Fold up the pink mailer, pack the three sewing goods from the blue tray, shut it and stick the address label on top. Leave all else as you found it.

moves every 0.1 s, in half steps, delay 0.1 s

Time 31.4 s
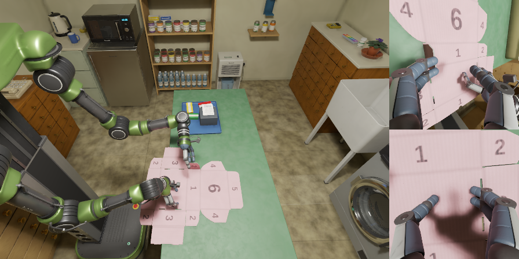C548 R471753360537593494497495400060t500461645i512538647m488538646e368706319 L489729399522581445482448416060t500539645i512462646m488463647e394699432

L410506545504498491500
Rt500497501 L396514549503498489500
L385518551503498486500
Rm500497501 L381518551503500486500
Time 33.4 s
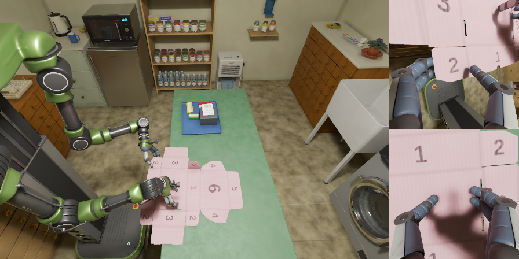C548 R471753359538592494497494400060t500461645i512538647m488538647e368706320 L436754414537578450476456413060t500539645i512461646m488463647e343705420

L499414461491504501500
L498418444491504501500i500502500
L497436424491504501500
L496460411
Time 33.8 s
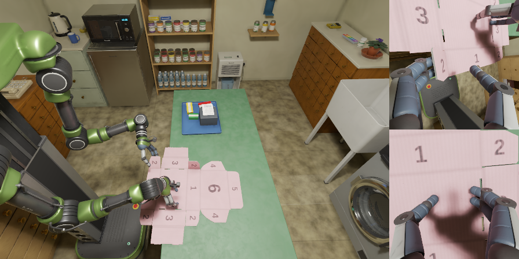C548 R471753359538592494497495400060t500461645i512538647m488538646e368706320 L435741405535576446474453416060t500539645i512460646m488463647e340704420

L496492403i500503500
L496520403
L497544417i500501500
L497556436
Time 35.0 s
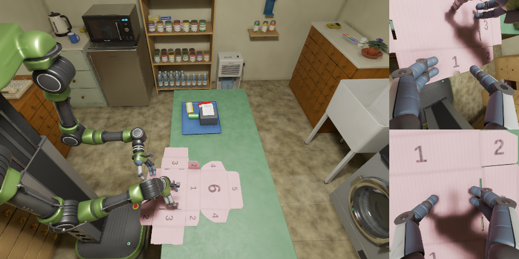C548 R472752359537593494497495400062t500459646i512538647m488537647e368706319 L435742387536576446474452416059t500539645i512462646m488463647e334703425

R501456468518494503500t500501500m500501500 L504418540509494499500m500499500
R501472452527492505500t500502499 L505440527510496501500
R502482440532490506500m500502499 L511462514510496501500
R504490431538488507500t500502499 L520482502511494503500
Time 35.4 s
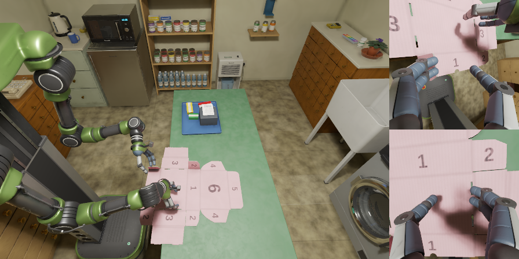C548 R472746352535593508501508400061t500460646i512538647m488537647e368706318 L436731392537579452477457412060t500539645i512462646m488463647e335704424

R507492429539488506500t500501500 L528498492514494503500
R506492427540488508500 L544514480522490505500
R506492427540488508500 L560528467529488505500
R506494427540488508500 L564534462532486506500
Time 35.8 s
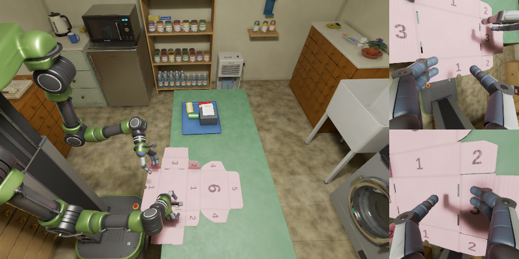C548 R474745339528589536508535407060t500461646i512538647m488538646e373705315 L445733389537586466484470406060t500539645i512462646m488462647e341705427

R510494430538488504500 L556538465533486503500
R522498437531490504500 L536544470531486500500
R534502445523492502500 L515554474529486494500
R554506454514496503500 L495568477529486489500
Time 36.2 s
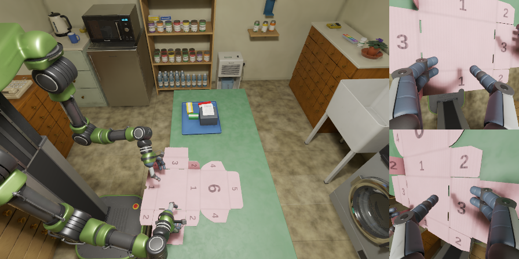C548 R477745330524582552512550414060t500461646i512538647m488538646e382703310 L451740385538591483491485401060t500539645i512462646m488462647e348706429

R568512462506498501500 L486576481528486487500
R576520478 L484574486522490491500
R573526496 L490562495513494494500
R552522519 L494540499
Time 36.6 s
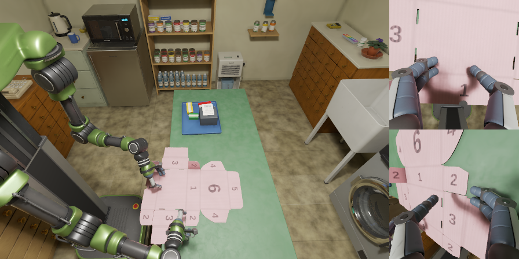C548 R489748325523581554512553416060t500461646i512538647m488538646e397697305 L450753382544590498497499400060t500539645i512462646m488462647e345706432

R527510535
R508502547
R499498548 L497498502
R496498535 L500480504
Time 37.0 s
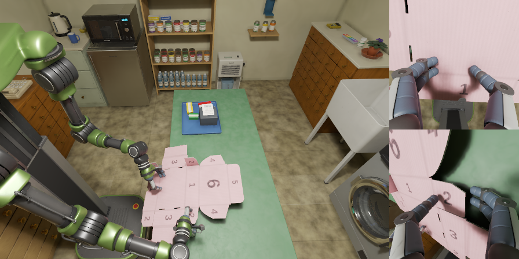C548 R493749332523581554512553416060t500461646i512538647m488538646e400696307 L450755382544590499498500400060t500539645i512462646m488463646e345705432

L509464511501500502500m500499500
L528460522502500503500
L546468535503500505500
L570476555506500506500
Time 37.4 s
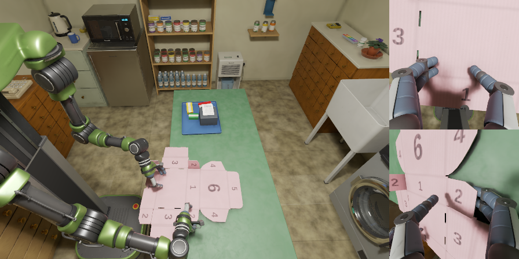C548 R493749334523581554512553416060t500461646i512539647m488538646e399697308 L453749385542591500498501400060t500539645i512462646m488462646e348706430

Ri500499500 L583480568507500507500
R498498501 L581488565507500507500
L567498550506500506500
L549518529505500504500
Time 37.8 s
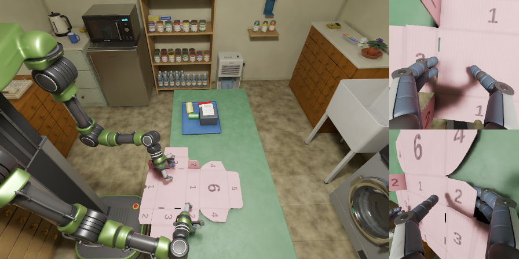C548 R493749334523581554512553416060t500461646i512538647m488538646e399697308 L467748396538592503497505400060t500539645i512462646m488462646e361706426

L537532514
L524542504
R498494504i500499500 L513542501
R499470517 L503528501
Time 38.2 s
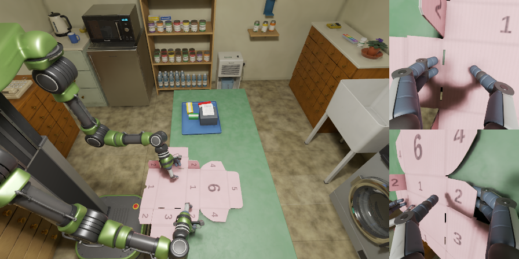C548 R493749334523581554512553416060t500461646i512538647m488538646e399697308 L472753397538593504497506400060t500538645i512462646m488462646e366706426

R501446535 L499518503
R502438556 Lm500501501
R501444570i500498500 L499518503501498502500
R503464583 Lt500502501
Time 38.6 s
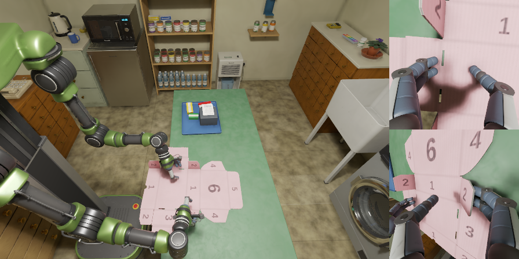C548 R493740342523581554512552416061t500461646i512539647m488538646e397698310 L472753397538592504497505400060t500538645i512462646m488461646e366706426

R501484589i500497500
R501508589
R501530584
R501546570i500499500
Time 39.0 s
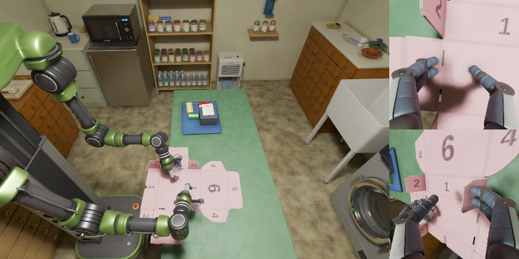C548 R493740357523581554512552416060t500461646i512537647m488540646e397698315 L472753397538592504498505400060t500539645i512462646m488461646e367706426

R501552554i500501500 Lt500502501m500501502
R501538532m500498501
R500514512
R498472478m500498501 Lt500502501
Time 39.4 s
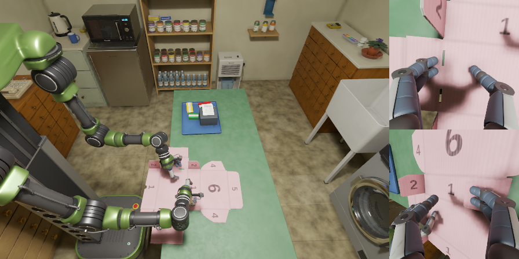C548 R493747363523581554512552416060t500461646i512537647m488538647e397698317 L472753398538592504498505400060t500539645i512462646m488462646e367706426

R493436448
R488416432
R484418432m500501500 Lt500502501
R477434441500500500500m500501499
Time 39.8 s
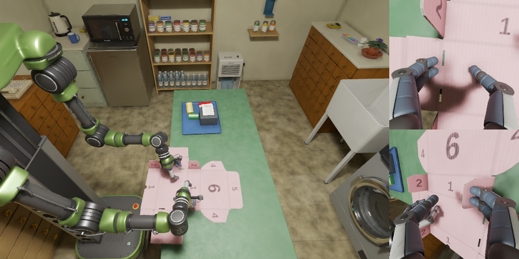C548 R491733352523581554512552416059t500461646i512538647m488537647e395699314 L472753397538592504498505400060t500539645i512462646m488462647e367706426

R466452450499500498500
R449474456498500497500
R431492461497500492500 Lm500501501
R410506462496502490500
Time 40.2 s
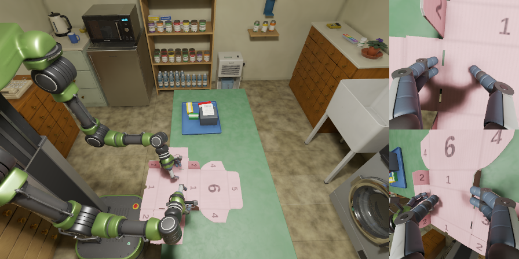C548 R484729345525581553513551415060t500461646i512538647m488538646e387702313 L472753397538592504498505400060t500539646i512462646m488462647e367706426

R393514461495502489500
R382518458494502487500
R378518456494500487500
R376518457494500487500
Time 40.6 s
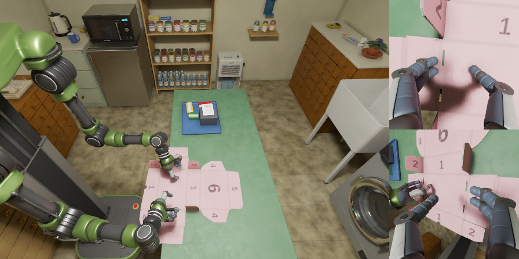C548 R462732337533580550517547413060t500461646i512538647m488538646e367706314 L472753397538592504498505400060t500539646i512462646m488462647e367706426

R379520458495500489500 Lt500503501
R387526460495502489500
R398536462496502490500
R412552465
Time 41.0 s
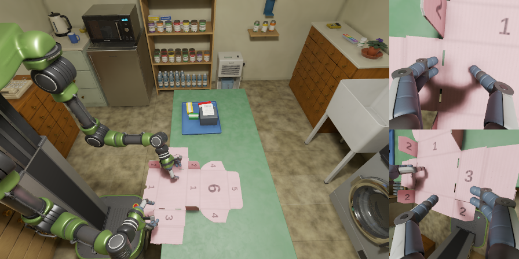C548 R445735331539579548518544412060t500461646i512538647m488538646e348706321 L472753398538592504498505400060t500539646i512462646m488462647e367706426

R427566470
R447578479
R465582486
R482582495
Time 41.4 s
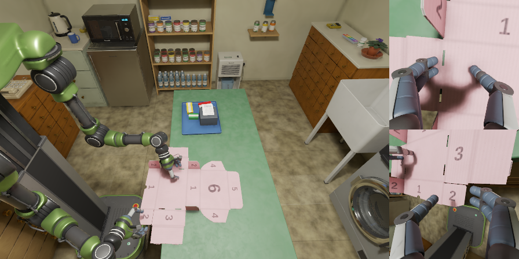C548 R435747326540578548519544412060t500461646i512538647m488538646e341704326 L472753398538592504498505400060t500539646i512462646m488462647e367706426

R492578498
R498554501
R501530502
hold
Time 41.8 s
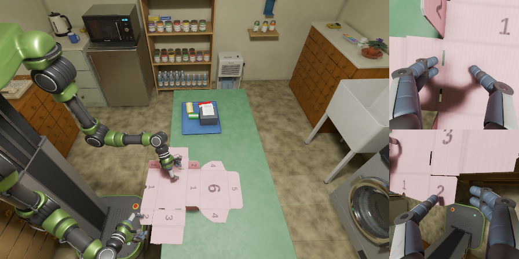C548 R433758326540578548519544412060t500461646i512538647m488538646e342704326 L472753398538592504498505400060t500539646i512462646m488462647e367706426

Lm500500501
Lt500503500
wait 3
R503500501
R504500500
hold
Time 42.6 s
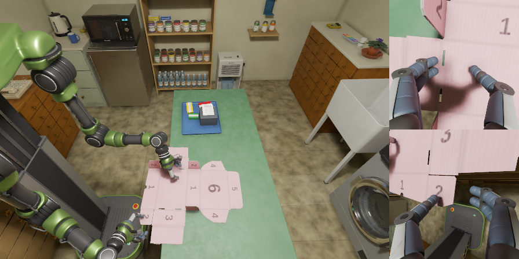C548 R433758326539579547519544412060t500461646i512538647m488538646e342705326 L472753398538592504498506400060t500539645i512462646m488462647e367706426

hold
hold
R502500522 Lt500503501
R502496544
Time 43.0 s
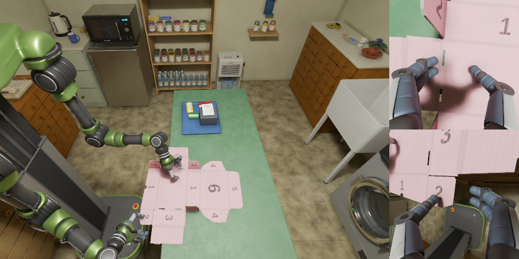C548 R434758327539579547519544412060t500461646i512538647m488538646e342705326 L472753398538592504498506400060t500539645i512462646m488462647e367706426

R502488556
R501476551 Lm500499500
R501452539503498498500
R501428532506496499500
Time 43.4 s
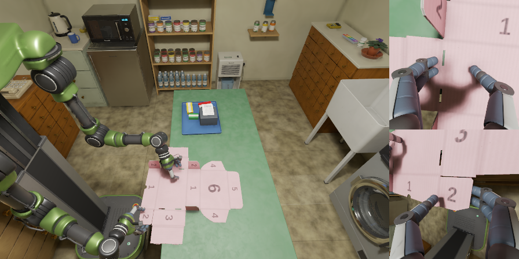C548 R434754335539579548519544412060t500461646i512538647m488538646e337704325 L472753398538592504498505400060t500539645i512462646m488462646e367706426

R501416539509496499500 L498518501
R502418556510494501500
R503438576509496499500 Lm500500501
R504460589
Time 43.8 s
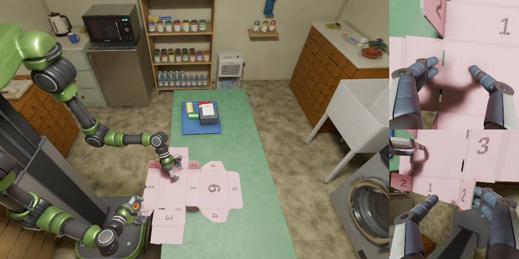C548 R434741344538576552521548415061t500461646i512539647m488538646e334703323 L472753398538592504498505400060t500539645i512462646m488462646e367706426

R502492598i500498499
R502520598
R504544585
R502556567
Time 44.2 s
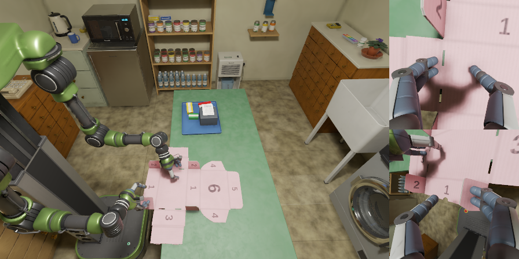C548 R434743361538576553522548415060t500461646i512537646m488539646e331702317 L472753398538592504498505400060t500539646i512462646m488462646e367706426

R502544541i500501501 Lm500499502
hold
Rm500499501
Rm500499501
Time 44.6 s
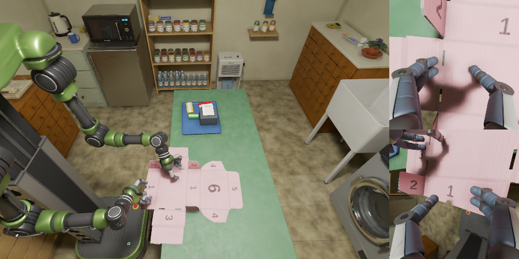C548 R434747365538575553522548415060t500461646i512538647m488538646e332703315 L472753398538592504498505400060t500539646i512462646m488462647e367706426

Lm500499501
hold
hold
R497468492498502501500t500492500i500508500m500509500
R493438485497508502500t500483500i500516500m500520500
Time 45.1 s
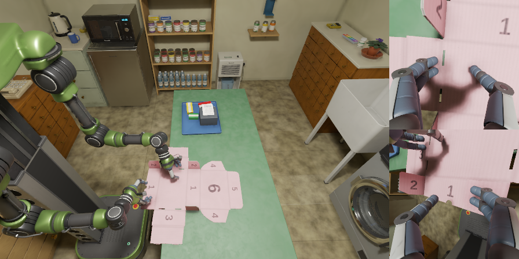C548 R434747365538576553522548415060t500461646i512539647m488537647e331703315 L472753398538592504498506400060t500539646i512462646m488462647e367706426

R490426485499514503500m500523499
R490440488506520506500m500520498 L498520501
R489460493514526508500m500505499
R489474497522532509500m500497500
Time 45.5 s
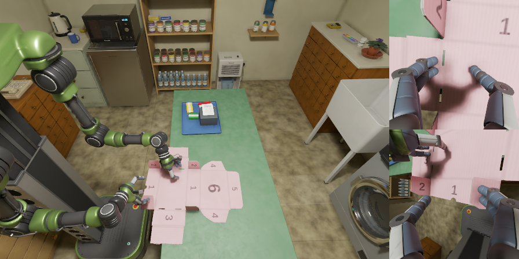C548 R433736362541576550513550414095t500445646i512553647m488561646e325701315 L472753398538592504498506400060t500539646i512462646m488462647e367706426

R489486502527536509500
R489494505529536508500m500495501 Lt500504500
R489498505529536508500 Lm500498500
R489502505530536510500m500498500
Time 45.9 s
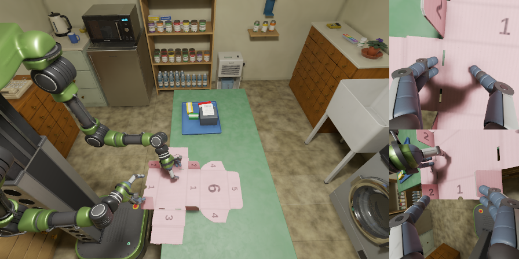C548 R431733363548571552494562422094t500444646i512554647m488556647e317697313 L472753398538592504498506400060t500539645i512462646m488462647e367706426

R490504506531536509500 L498520501
R490508506531536509500i500501500 L498520501
R490512506531536509500
R489516505529534508500
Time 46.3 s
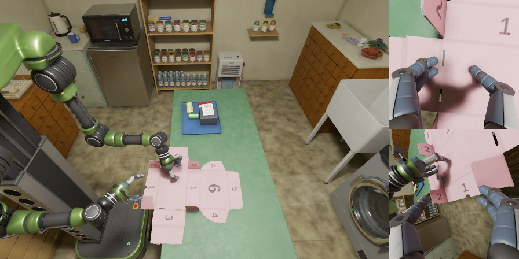C548 R429733364555564554475574438093t500444646i512554647m488555647e310693307 L472753398538592504498505400060t500539645i512462646m488462646e367706426

R490522504527532509500 Lt500503501
R492528503524528508500 Lm500498502
R492538503521526508500
R494554501518520505500
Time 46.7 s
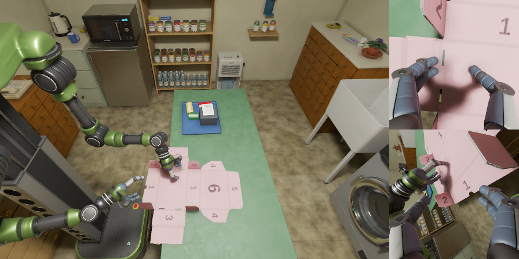C548 R427737364562558553462581456094t500444646i512555647m488555647e310691296 L472753397538592504498505400060t500539645i512462646m488462646e367706426

R494572499512516504500 L498522501t500504501
R499588494
R507590493
R532564494
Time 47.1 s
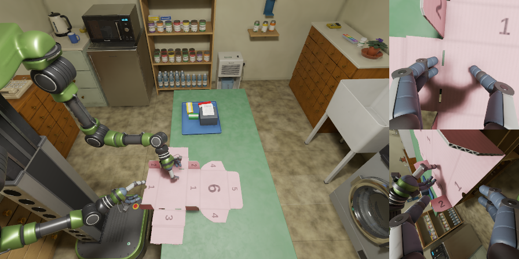C548 R425749364565556552457583465094t500444646i512555647m488555647e315693294 L472753397538592504498506400060t500539645i512462646m488462647e367706426

R552532496
R554506499
R540490501498500504500
R528468506492500510500 Lt500504501
